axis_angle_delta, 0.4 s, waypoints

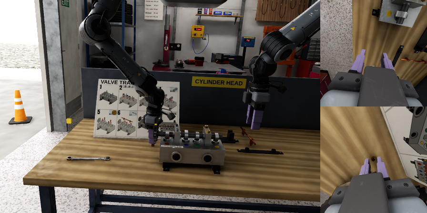R 95 -141 32, 0 0 -100, -96 28 0, 22. L 276 231 200, 0 0 -100, -100 0 0, 46. Base. Camera 1118 -81 495, -96 -3 -28, -5 100 4

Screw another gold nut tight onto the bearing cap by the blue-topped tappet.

right position: 0.0 0.0 -1.5; rotation: 0.13 0.10 0.99 0.4
left position: 0.0 0.0 0.0; rotation: 0.21 -0.96 0.18 0.5
base: 0.0 0.0 0.0
